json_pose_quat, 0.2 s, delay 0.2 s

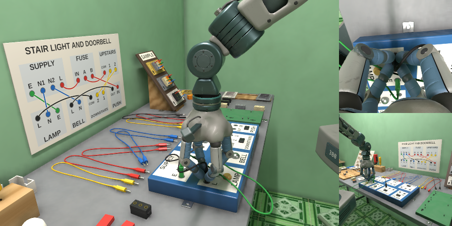R 488 -39 67, 0 0 -100, 9 -100 0, 9, tips 0 -15 154, 13 0 154, 0 13 153, -14 0 154. Base. Camera 651 449 396, -16 -93 -33, -98 18 -5
{"arm": {"position": [0.488, -0.039, 0.067], "rotation": [0.002, -0.999, -0.046, -0.001], "gripper": 0.009, "thumb": [0.000, -0.015, 0.154], "index": [0.013, 0.000, 0.154], "middle": [0.000, 0.013, 0.153], "ring": [-0.014, 0.000, 0.154]}, "base": [0.000, 0.000, 0.000]}

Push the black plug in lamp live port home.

{"arm": {"position": [0.487, -0.038, 0.073], "rotation": [0.003, -0.999, -0.047, 0.001], "gripper": 0.029, "thumb": [0.000, -0.024, 0.158], "index": [0.027, 0.000, 0.159], "middle": [0.000, 0.025, 0.158], "ring": [-0.024, 0.000, 0.158]}}
